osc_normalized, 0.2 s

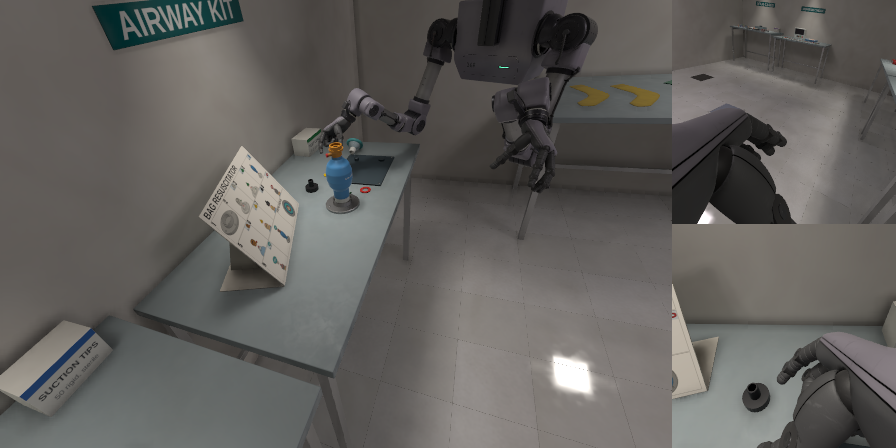R 571 -343 141, 52 36 -77, 39 -91 -16, 41, tips 15 8 125, 24 84 126, 5 44 74, -11 40 66, -27 37 59. L 518 341 243, 64 -19 -74, -28 -96 0, 96, tips 15 12 123, 26 -105 124, 5 -106 125, -16 -106 122, -40 -102 103. Base. Camera 1248 622 654, -45 -66 -60, -77 63 -12

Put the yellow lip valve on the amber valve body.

[-0.111, -0.177, -0.194, 0.012, 0.002, -0.222, 0.15, 0.000, 0.000, 0.000, 0.000, 0.000, 0.000, 0.000, 0.000, 0.000, 0.000, 0.000, 0.000, 0.000, 0.000, 0.000, 0.000, 0.000, 0.000, 0.000, 0.000, 0.000, -1.00, 0.000, 0.000, 0.000, 0.000, 0.000, 0.000, 0.000, 0.000, 0.000, 0.000, 0.000, 0.000, 0.000, 0.000, 0.000, 0.000, 0.000, 0.000]
